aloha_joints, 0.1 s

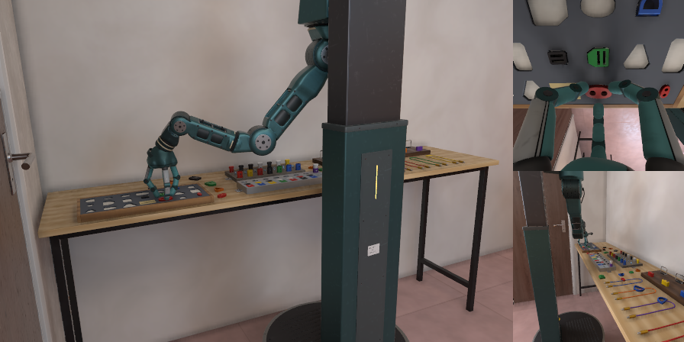R joints -73 34 79 -12 -74 -163, 257 512 43, 0 0 -100, -57 -82 0, 37, tips 0 -27 152, 23 13 152, -23 13 152. Torso joints 615. Base. Camera -1042 831 426, 87 -44 -24, -46 -89 -3
[-1.279, 0.587, 1.382, -0.208, -1.299, -2.841, 0.25, 0.000, -0.027, 0.152, 0.023, 0.013, 0.152, -0.023, 0.013, 0.152, 0.615, 0.000, 0.000, 0.000]

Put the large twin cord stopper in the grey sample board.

[-1.284, 0.588, 1.399, -0.210, -1.317, -2.841, 0.25, 0.000, -0.027, 0.152, 0.023, 0.013, 0.152, -0.022, 0.013, 0.152, 0.615, 0.000, 0.000, 0.000]
